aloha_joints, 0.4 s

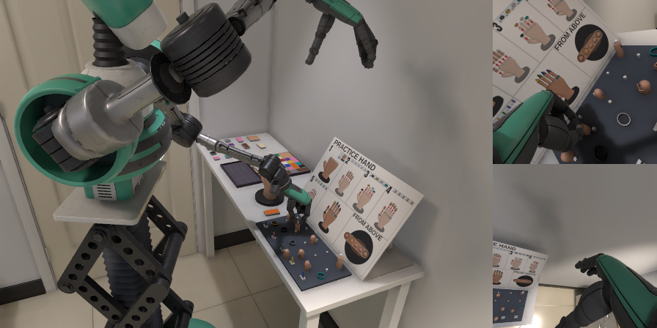R joints 123 16 -83 79 -96 95 -118, 491 13 630, 0 0 -100, 100 0 0, 96, tips 15 -12 123, 21 106 124, 4 106 125, -13 107 122, -28 104 102. L joints 8 37 -30 96 15 -52 34, 468 233 48, 0 0 -100, -100 2 0, 0, tips 15 -38 124, 16 -57 125, 7 -44 72, -10 -40 64, -21 -39 58. Torso joints 377. Base. Camera 336 -772 792, -4 88 -47, 100 5 1
[0.136, 0.638, -0.516, 1.677, 0.267, -0.902, 0.593, 0.00, 0.015, -0.038, 0.124, 0.016, -0.057, 0.125, 0.007, -0.044, 0.072, -0.010, -0.040, 0.064, -0.021, -0.039, 0.058, 2.151, 0.287, -1.443, 1.375, -1.669, 1.658, -2.063, 1.00, 0.015, -0.012, 0.123, 0.021, 0.106, 0.124, 0.004, 0.106, 0.125, -0.013, 0.107, 0.122, -0.028, 0.104, 0.102, 0.377, 0.000, 0.000, 0.000]

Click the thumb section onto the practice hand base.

[0.137, 0.655, -0.504, 1.723, 0.283, -0.941, 0.593, 0.00, 0.015, -0.044, 0.122, 0.017, -0.052, 0.123, 0.007, -0.044, 0.068, -0.010, -0.040, 0.060, -0.020, -0.040, 0.055, 2.152, 0.287, -1.443, 1.376, -1.669, 1.659, -2.063, 1.00, 0.015, -0.012, 0.123, 0.021, 0.106, 0.124, 0.004, 0.106, 0.125, -0.013, 0.107, 0.122, -0.028, 0.104, 0.102, 0.377, 0.000, 0.000, 0.000]
